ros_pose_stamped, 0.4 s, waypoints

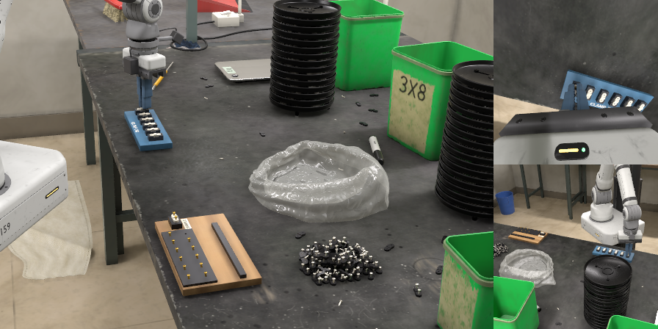R 216 453 803, 0 -1 -100, 85 -53 0, 4. Camera 919 -1003 1385, -27 87 -42, 95 31 3
pose: {position: {x: 0.2160, y: 0.4528, z: 0.8034}, orientation: {x: 0.873, y: 0.487, z: -0.002, w: 0.003}}
gripper: {position: 0.0039}

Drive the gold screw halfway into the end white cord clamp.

pose: {position: {x: 0.2160, y: 0.4529, z: 0.8009}, orientation: {x: 0.918, y: 0.397, z: -0.002, w: 0.003}}
gripper: {position: 0.0004}
